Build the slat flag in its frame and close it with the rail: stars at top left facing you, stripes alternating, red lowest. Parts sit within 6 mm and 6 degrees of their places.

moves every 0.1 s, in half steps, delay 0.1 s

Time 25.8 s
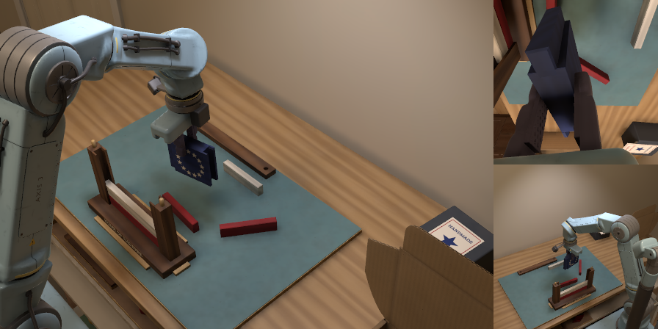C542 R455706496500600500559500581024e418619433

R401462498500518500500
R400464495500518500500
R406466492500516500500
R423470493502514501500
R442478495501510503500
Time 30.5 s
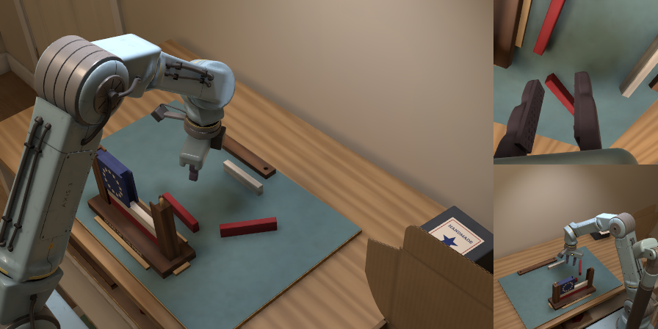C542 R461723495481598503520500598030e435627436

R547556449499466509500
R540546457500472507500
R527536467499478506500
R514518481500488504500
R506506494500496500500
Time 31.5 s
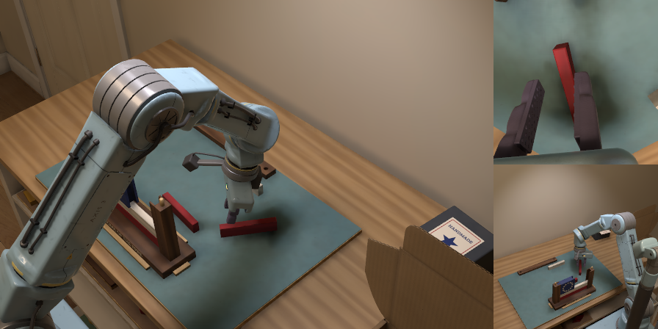C542 R474739482473596497488500599030e452635433

R504544498
R500540500
R501530498500500500488
R502516497
R500504496
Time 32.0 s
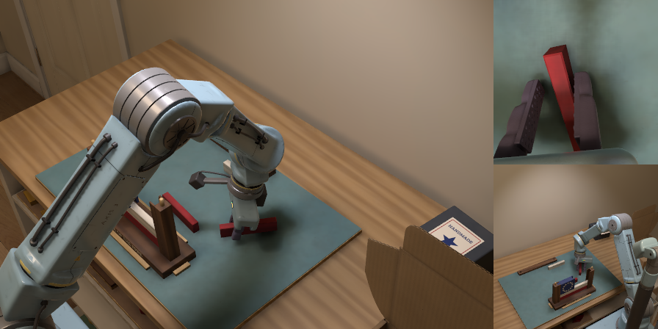C542 R475749481473596497488500599028e457641436

R500500496
R501500498
hold
R500500500500500500482
hold
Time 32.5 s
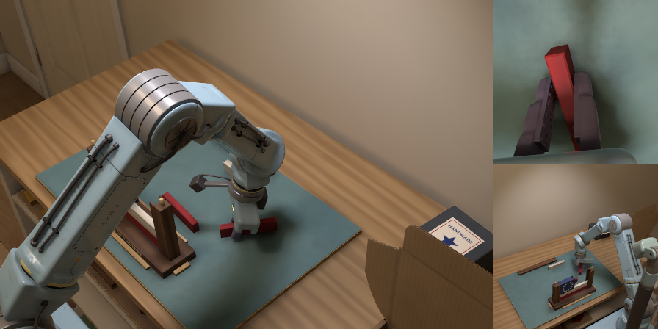C542 R476750480473596497488500599018e457641436

hold
hold
hold
hold
hold
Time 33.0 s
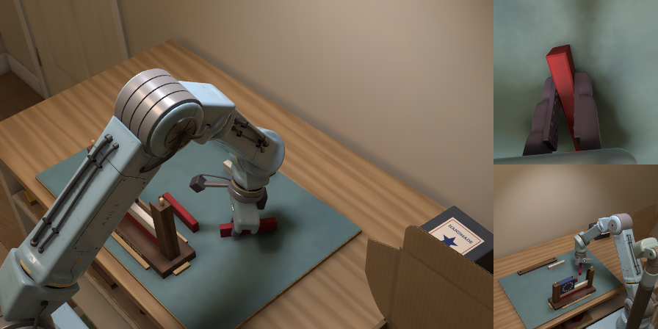C542 R476750480473596497488500599013e457641436

hold
R499476502500504500500
R495450501499508502500
R480438502499520502500
R466438505499532502500
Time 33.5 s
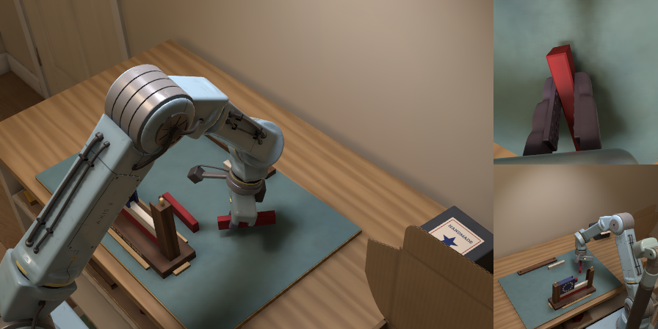C542 R475743480472596498493500600013e455638435

R455438505501536503500
R450440505501536503500
R449442506501538503500
R448444508501538503500
R446446507501536503500
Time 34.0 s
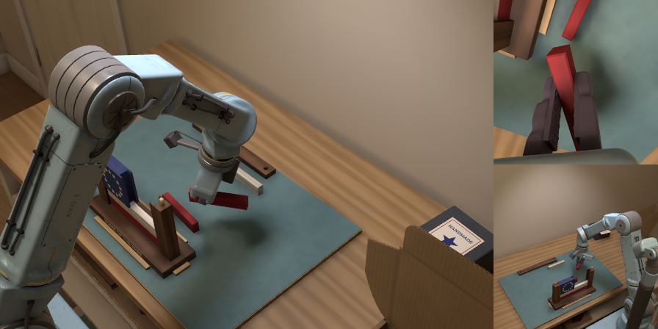C542 R462726482472596508528500596013e440626429

R443448505501536503500
R442452507502538501500
R442454507502538501500
R439454507501536503500
R442456507501534503500
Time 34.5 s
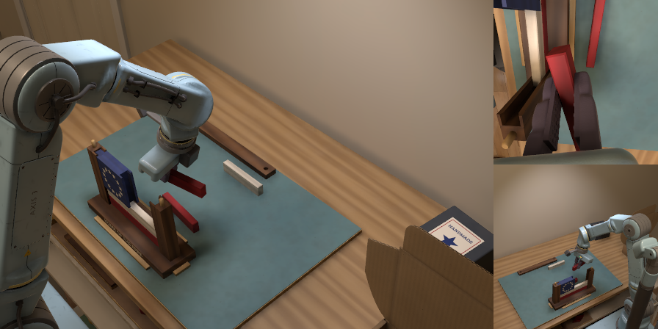C542 R446712484475595519561500580013e421617422

R452466506502530501500
R463476503502522501500
R480486502502512501500
hold
hold
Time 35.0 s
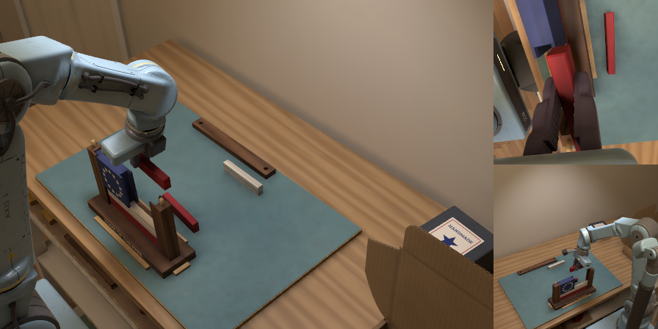C542 R436705485479595525576500565013e409613415

hold
R487506490
R476510481
R478512479498500499500
R487516487
R495518492
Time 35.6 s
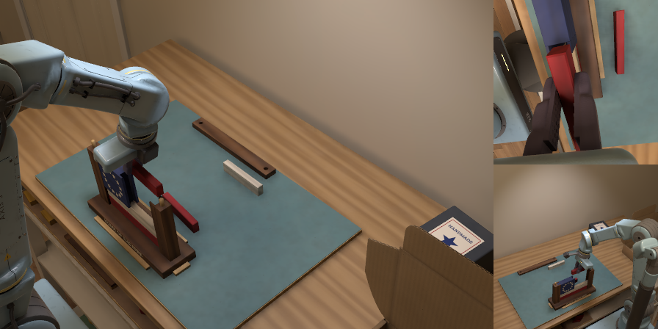C542 R432708482479595524576500565013e406612414

R499516497
R501518498
R501522498497500498500
R500528500496500495500
R499538502494500494500
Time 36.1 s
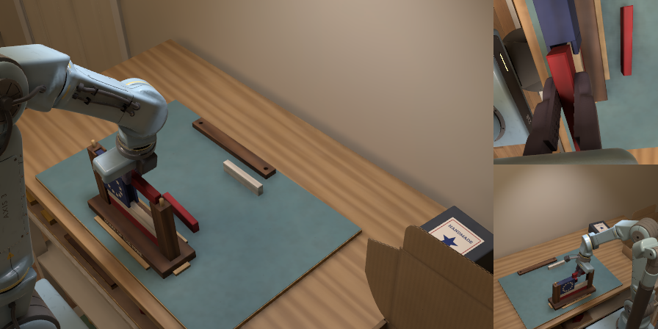C542 R432713481480595523576500565013e409613416

R497554501
R500564500498500499500
R501558498
R500544500
R500530500
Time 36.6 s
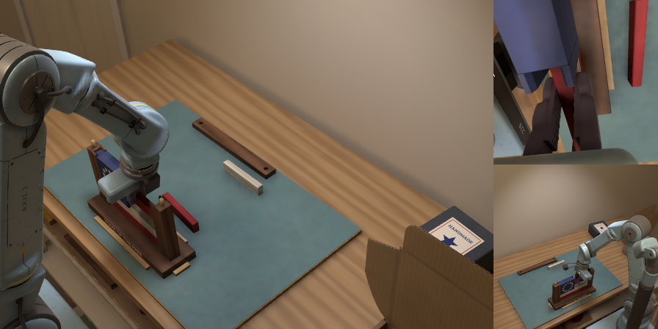C542 R432727481482596520576500565013e416615423

R500520500e519508507
hold
hold
hold
R500500500500500500510
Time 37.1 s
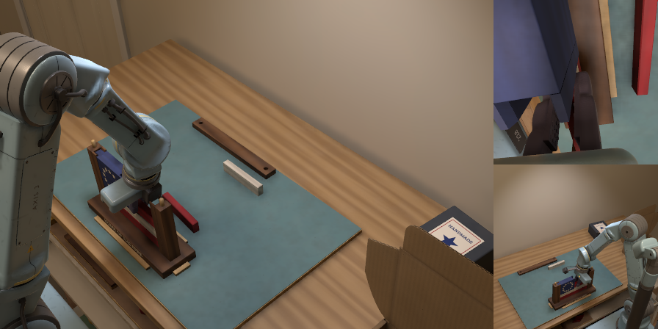C542 R432731481482596521576500565013e420617425

hold
hold
hold
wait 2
R502478501
R505458503500500500507
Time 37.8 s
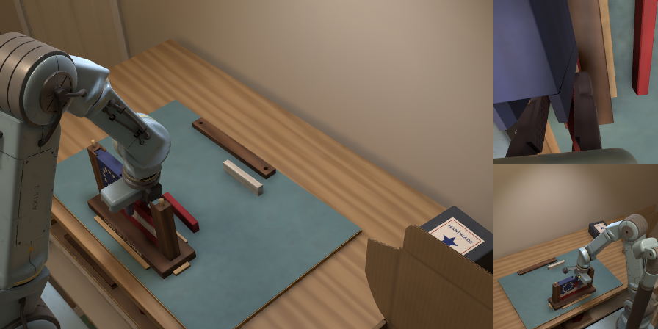C542 R432731481482596520576500565023e419617424

R515452507
R528460508
R552472515
R574484522
R588492528
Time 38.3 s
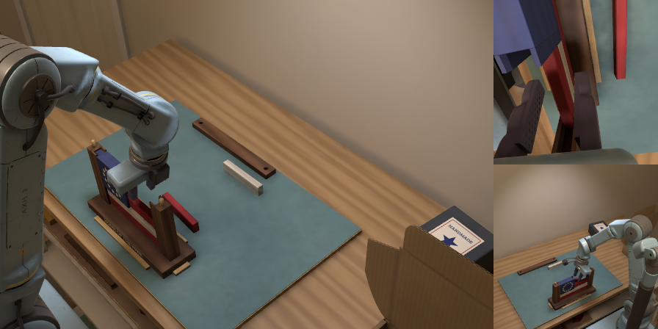C542 R438721483482596521576500565030e417615422

R591494532
R586502543
R579512555
R565524566
R554532573
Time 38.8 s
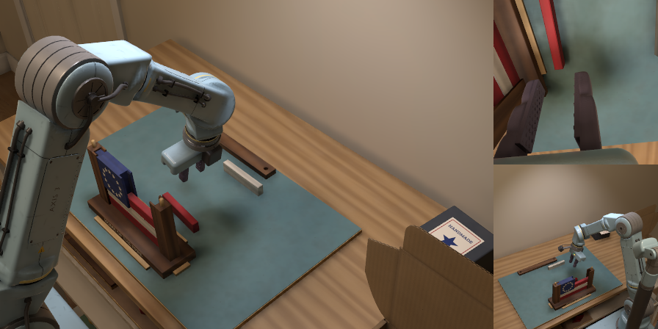C542 R462720494482596520576501565030e432623431

R545540579
R537544581
R529544579e542560558
R524544576
R517538564
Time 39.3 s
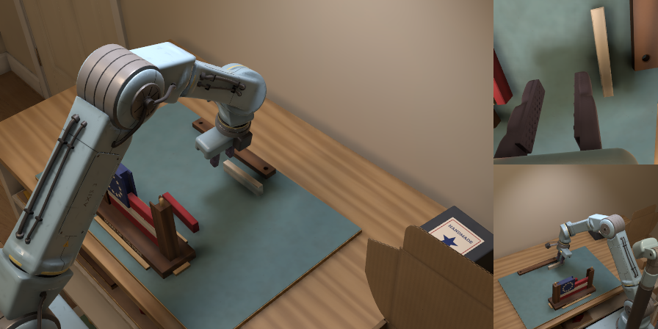C542 R475732517482596520576501565030e446641450

R510528548
R505514526
R502504508
hold
hold
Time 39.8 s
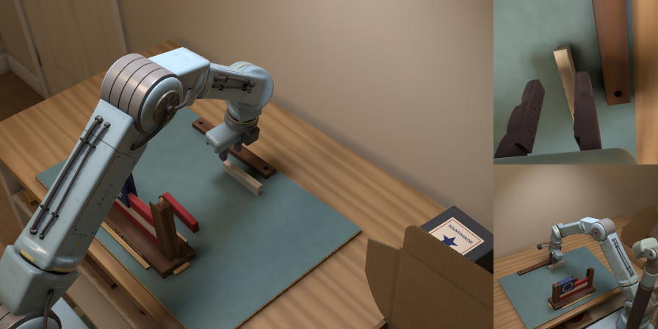C542 R477737525482596520576500565030e448647456

R501514491
R502532485
R503542488
R501544494
R499538497
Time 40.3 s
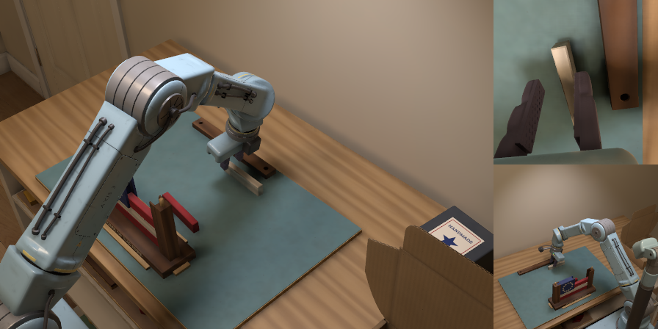C542 R477744523482596520576500565030e450649456

R499530497500500500488
R497516498
R497506498
R497500498
hold
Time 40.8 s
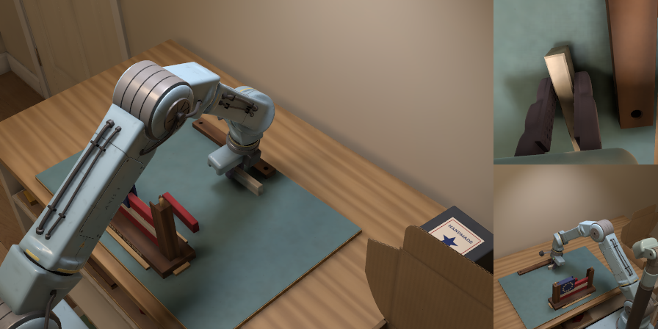C542 R477750522482596520576500565018e451651457

hold
R500500500500500500482
hold
hold
hold
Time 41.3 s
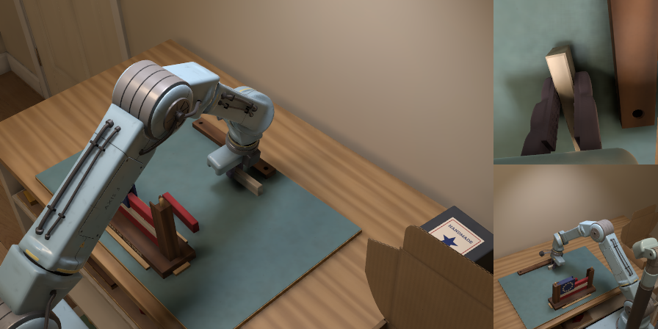C542 R477750522482596520576500565014e451651457

hold
hold
hold
hold
R498478499
R494458494
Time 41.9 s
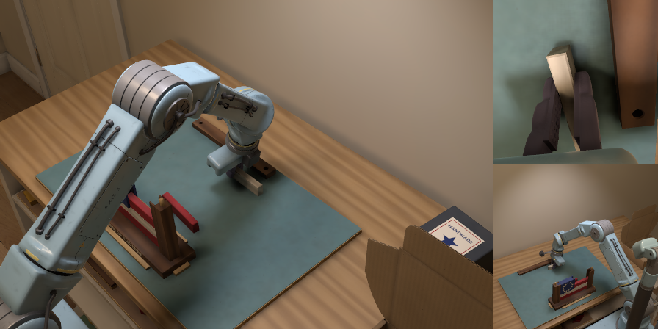C542 R477750522482596520576500565013e451651457

R478452479
R459460463502500501500
R445456452
R439450446501500503500
R439446446
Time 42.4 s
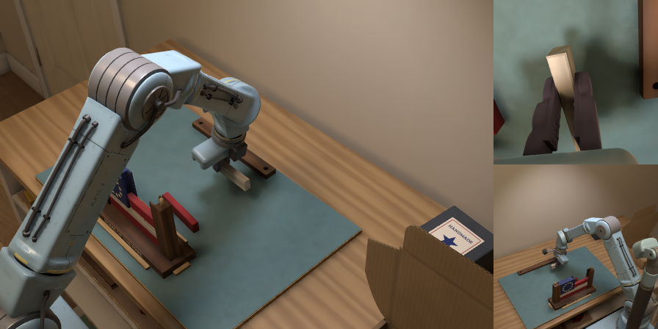C542 R467737514482596522576499565013e442635446

R444444447501500503500
R444442447e453446439
R443440447501500503500
R443440447
R443442447501500503500
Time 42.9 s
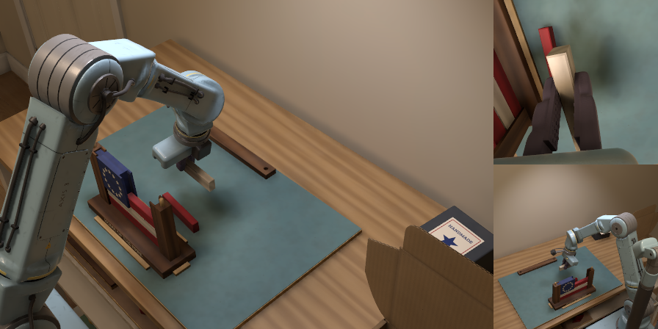C542 R453722500481595523576500565013e430623433

R445442448
R448444452502498501500
R457454462502498501500
R468468471
R483484485
